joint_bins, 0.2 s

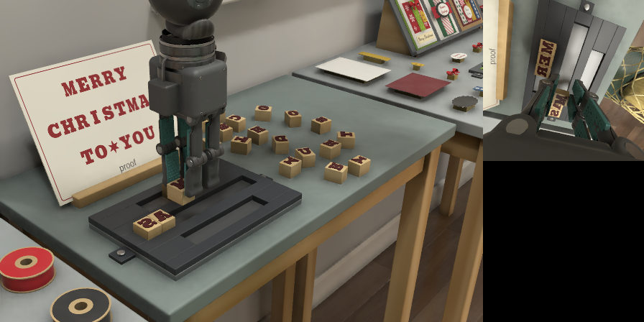R joints 115 0 73 102 -67 -71 -20, 546 265 830, 0 -1 -100, -91 -41 1, 27. Torso joints 454. Camera -105 499 1195, 81 -38 -45, -41 -91 2

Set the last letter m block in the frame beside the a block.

128 125 128 126 128 129 129 0 128
